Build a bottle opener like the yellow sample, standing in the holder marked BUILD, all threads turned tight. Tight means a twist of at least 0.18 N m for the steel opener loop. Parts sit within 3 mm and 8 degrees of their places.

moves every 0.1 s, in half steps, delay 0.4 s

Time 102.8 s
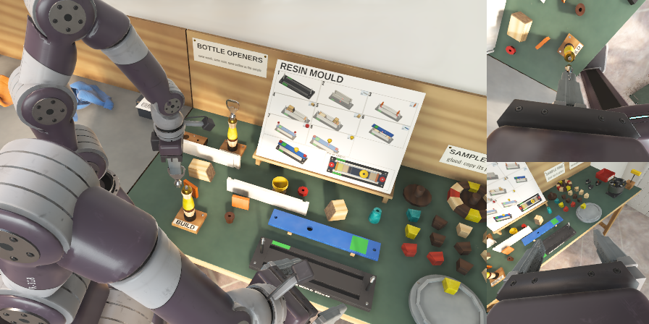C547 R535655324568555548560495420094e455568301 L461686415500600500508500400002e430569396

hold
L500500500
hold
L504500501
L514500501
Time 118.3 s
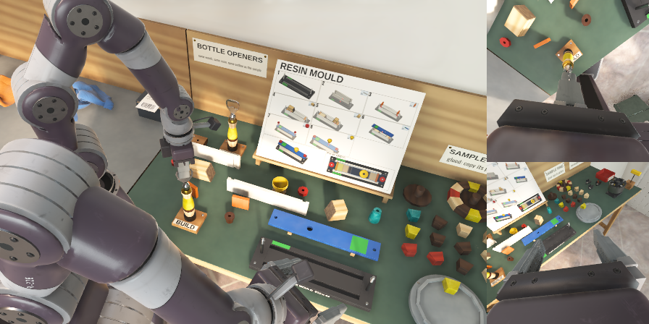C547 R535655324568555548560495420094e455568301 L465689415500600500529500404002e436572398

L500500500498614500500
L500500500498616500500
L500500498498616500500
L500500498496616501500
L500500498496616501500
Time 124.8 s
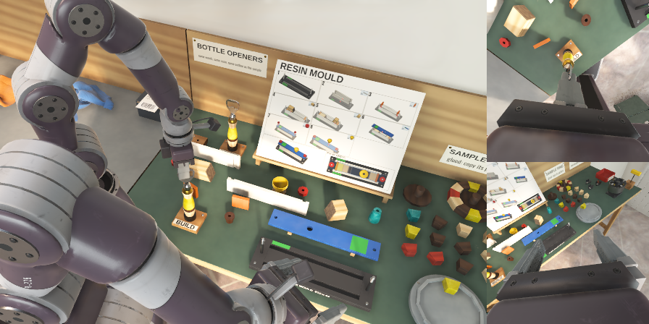C547 R535655324568555548560495420094e455568301 L465689415500600501517501401002e436571398

L500500498498614500500
L500500498496614501500
L500500498496616501500
L498500498496616501500
L497500496496616501500
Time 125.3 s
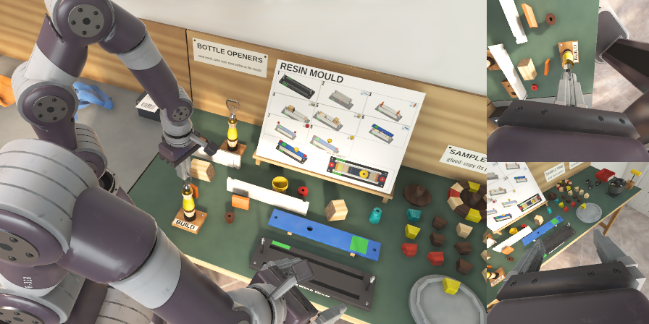C547 R535655324568555548560495420094e455568301 L465690416500600501431501428002e436571398

L497500496496616501500
L497500496496616503500
L497500496496616503500
L497500496497616505500
L495500497497616505500
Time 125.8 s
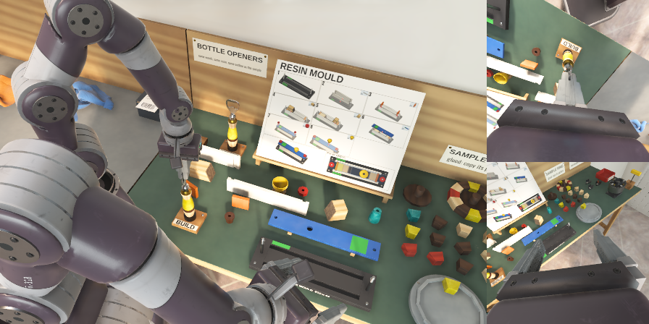C547 R535655324568555548560495420094e455568301 L466690416501600502403501523002e436571398

L496500499498616502500
L496500499498616502500
L498500498498616502500
L498500498498616502500
L498500500498616502500
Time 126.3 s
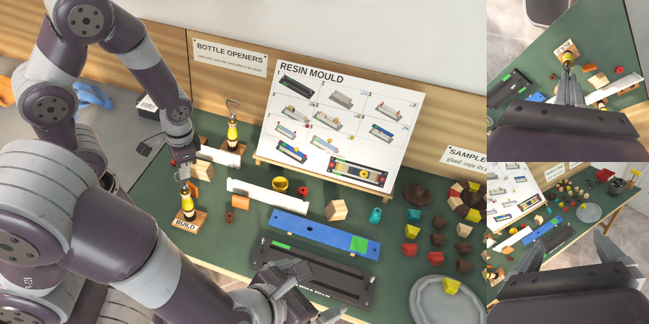C547 R535655324568555548560495420094e455568301 L466690415501600501471500596002e436571398

L498500500500616502500
L498500500500616502500
L498500498498616502500
L498500500498616502500
L498500498498616500500
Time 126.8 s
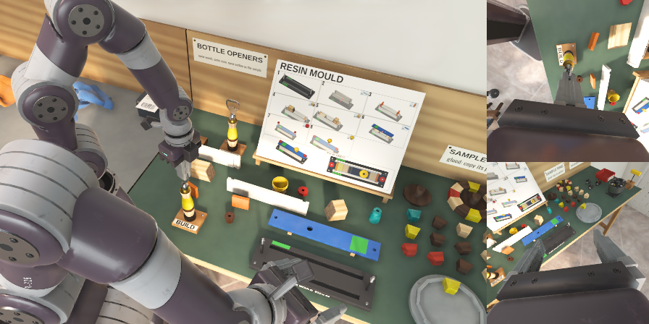C547 R535655324568555548560495420094e455568301 L466690415501600500568499573002e436571399

L498500498498616500500
L498500498498616502500
L498500498496610503500
L498500498496570503500
hold
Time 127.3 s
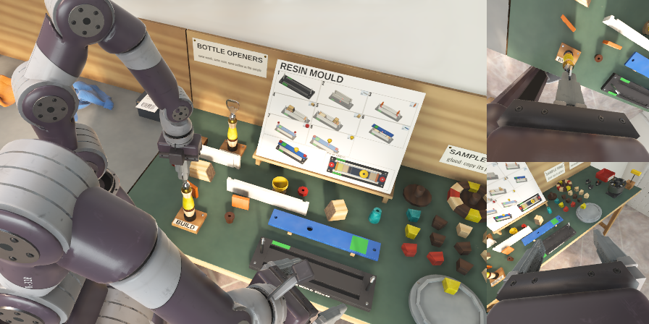C547 R535655324568555548560495420094e455568301 L466690415501600501598500478002e436571398

L498500498498504502500
hold
L498500498498500502540
L498500498498496502540
L498500498498486502540
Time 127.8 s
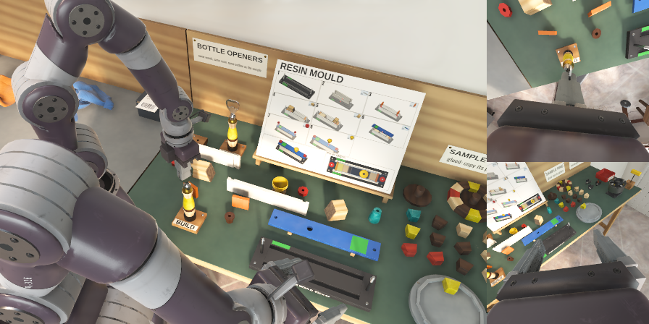C547 R535655324568555548560495420094e455568301 L466690415501600501566500425002e436572399

L500498500500452500518
L500498500500418500500
L500498500500400500500
L500500500502396502500
L500500500502396502500
L500500500500396500500
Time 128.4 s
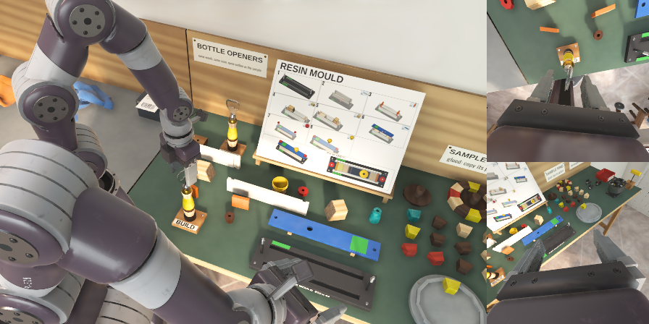C547 R535655324568555548560495420094e455568301 L465690415500600500577500436053e436572399

L498498500500396500500
L498498500502396500500
L500498500502396500500
L500500500500396500500
L500500500500396500500
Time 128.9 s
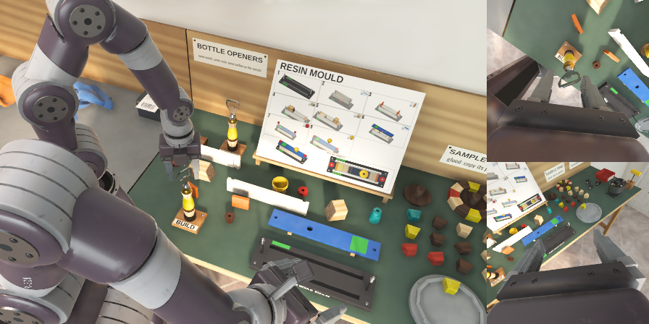C547 R535655324568555548560495420094e455568301 L465690415500600500598500522053e436572399

L500500500500396500500
L500498500502396500500
L498498500502402500460
L498498498500434500460
L500500500500468500460
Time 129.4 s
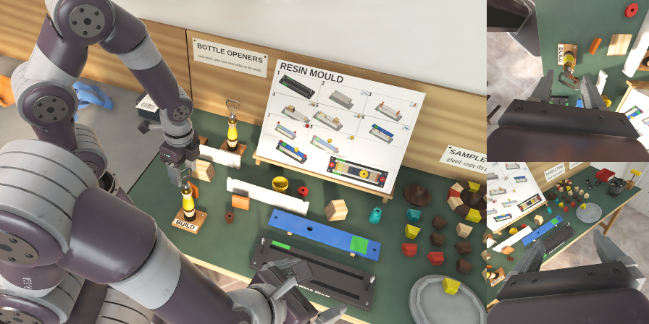C547 R535655324568555548560495420094e455568301 L465690415500600500531500595053e436572399

L500500500500490500480
hold
hold
hold
hold
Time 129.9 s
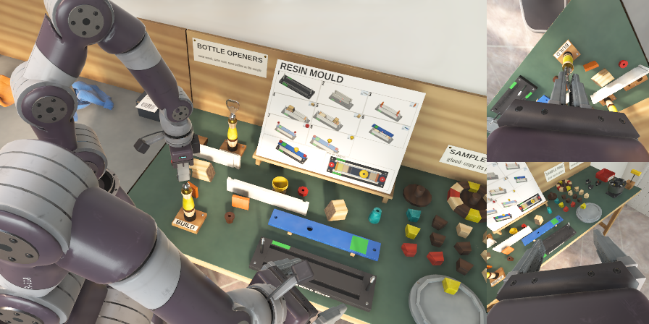C547 R535655324568555548560495420094e455568301 L465690415500600501472499596002e436572399

hold
hold
hold
L498498502
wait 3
L498498500500532502500
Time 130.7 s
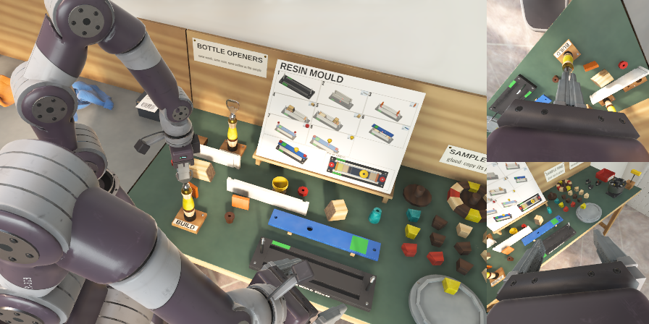C547 R535655324568555548560495420094e455568301 L465690415501600500472500596002e436572399

L498498500500566502500
L498500500500580500500
L498500500500576500500
L498500500500550500500
hold
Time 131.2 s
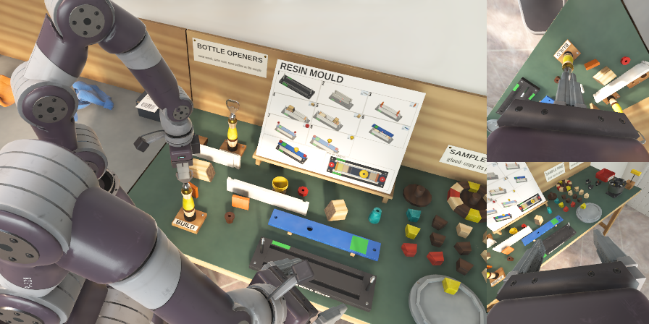C547 R535655324568555548560495420094e455568301 L465690415500600500487500599002e436572399

hold
hold
L500498500500516500500
L500498500500528500500
L500498500500522500500
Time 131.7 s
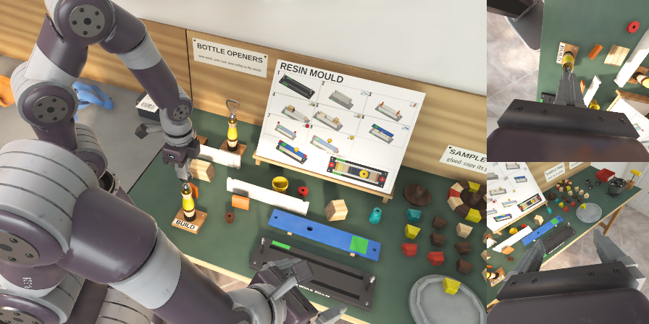C547 R535655324568555548560495420094e455568301 L465690415500600500529500596002e436572399

hold
L498498500502504500500
hold
hold
L500498500500500500538
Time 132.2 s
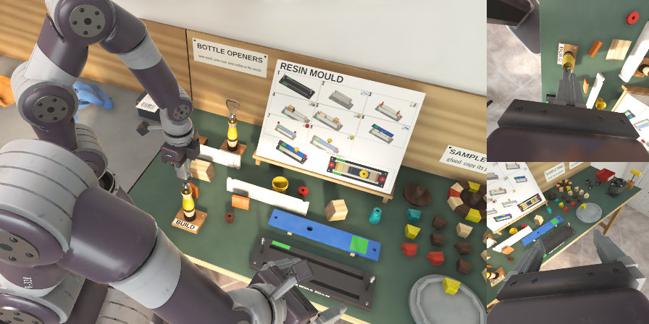C547 R535655324568555548560495420094e455568301 L465690416500600500540500592002e436572399

L500494500
L500472500
L496446501502500500518
L483432516
L465432531500500502513
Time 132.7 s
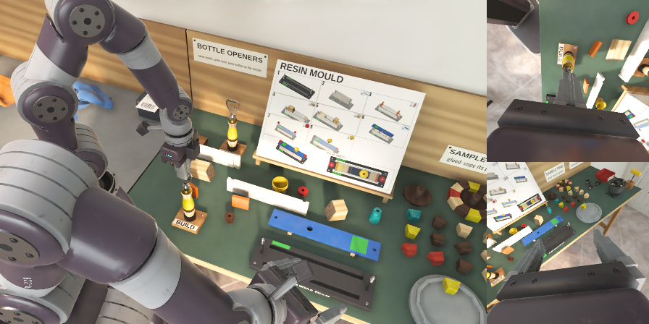C547 R535655324568555548560495420094e455568301 L465689416500600500540500592032e436572399

L450444548498500502500
L444460557498500502507
L447478555
L456488545
L474494525
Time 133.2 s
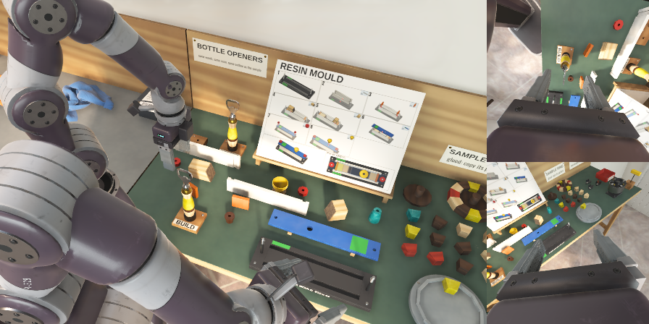C547 R535655324568555548560495420094e455568301 L461676420500600501540499592063e424567393

hold
L498500502
hold
hold
hold
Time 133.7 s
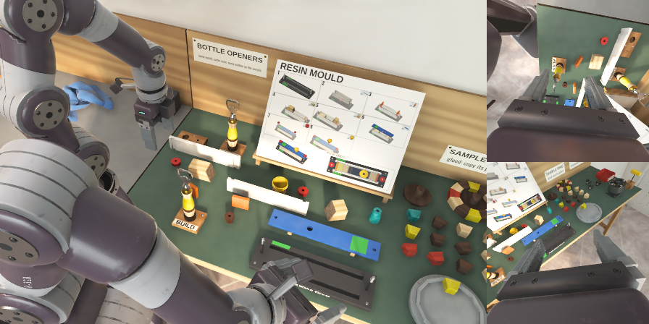C547 R535655324568555548560495420094e455568301 L450671430500600500540500592070e419566391

hold
hold
hold
hold
hold
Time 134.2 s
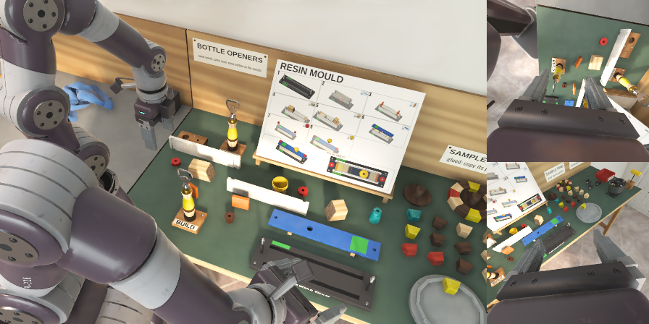C547 R535655324568555548560495420094e455568301 L450671431499600500540500592070e419567391

hold
hold
hold
hold
hold
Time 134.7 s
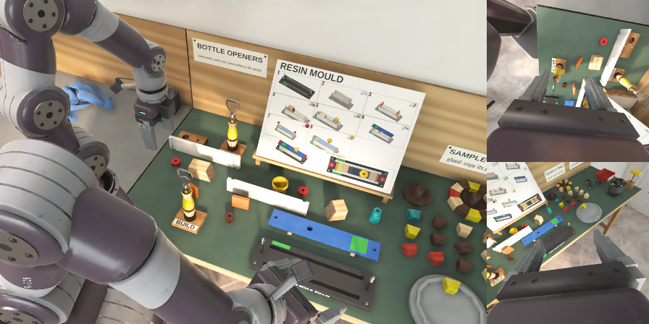C547 R535655324568555548560495420094e455568301 L450671431499600500540500592070e419567391

done
